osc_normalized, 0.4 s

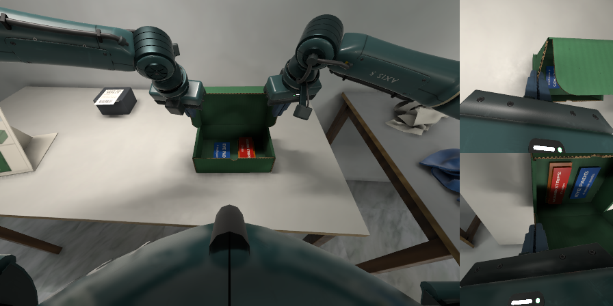R 515 -134 182, 40 6 -92, -21 98 -2, 2. L 515 109 179, 47 -7 -88, -19 -98 -2, 2. Base. Head 0 49. Camera 108 0 470, 66 0 -75, 0 -100 0

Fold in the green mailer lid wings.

[-0.144, 0.093, -0.127, 0.090, -0.363, -0.430, 1.00, -0.142, -0.102, -0.130, -0.087, -0.369, 0.430, 1.00, 0.000, 0.000, 0.000, 0.000, 0.000]
